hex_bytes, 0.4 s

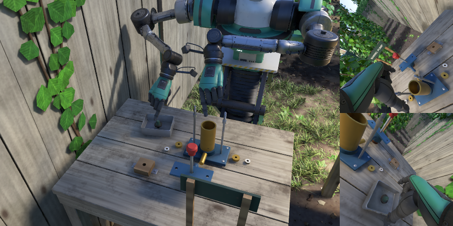R -62 728 946, -17 98 7, -36 1 -93, 71, tips 15 -12 123, 15 105 124, 6 43 75, -10 40 66, -22 39 60. L 120 588 788, 18 98 -6, 36 -1 93, 69, tips 15 12 123, 15 -101 125, 6 -44 74, -10 -40 66, -21 -39 59. Base. Camera 833, -2 62 78, 100 3 0

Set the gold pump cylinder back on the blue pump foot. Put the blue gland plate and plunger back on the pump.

8D9AD77157FEA837E07DE8018BD80C8007668088008008008008008008008008007045507FF805A707ED7FA800766809801888816800800800800800800800800800800800800
